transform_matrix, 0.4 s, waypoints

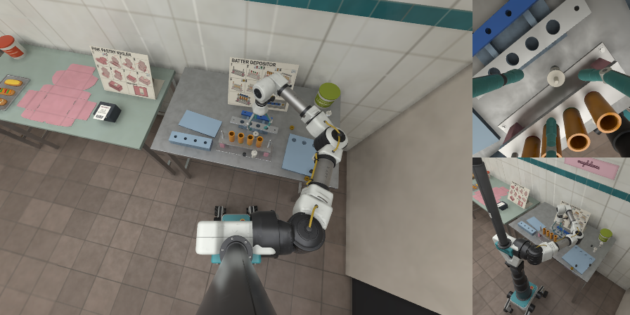R 609 -126 155, -1 0 -100, -99 -12 1, 84, tips 0 -49 200, 42 24 200, -42 24 200. Base. Head 0 69. Camera 38 -8 1095, 36 0 -93, 0 -100 0
matrix: 0.119 -0.993 -0.009 0.609 -0.993 -0.119 -0.002 -0.126 0.001 0.009 -1.000 0.155; gripper: 0.084; thumb: 0.000 -0.049 0.200; index: 0.042 0.024 0.200; middle: -0.042 0.024 0.200
base: 0.000 0.000 0.000
head: 0.000 1.198

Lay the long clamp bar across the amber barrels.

matrix: -0.282 -0.959 -0.003 0.674 -0.959 0.282 -0.005 -0.119 0.006 0.002 -1.000 0.061; middle: -0.041 0.024 0.199
